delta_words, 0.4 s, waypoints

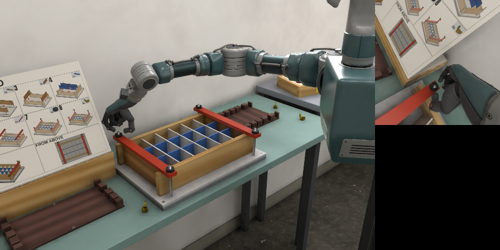R -239 564 1129, 3 100 -5, -94 4 35, 18, tips 17 23 106, 17 70 108, 6 43 74, -10 41 65, -22 40 59. Base. Camera 660, -1 43 90, 100 3 0

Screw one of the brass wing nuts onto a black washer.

R right 56 up 18 away 77 tipaway 1 ccw 3 open 1t500500500i500500500m500500501r500499501l501499501 B500500500
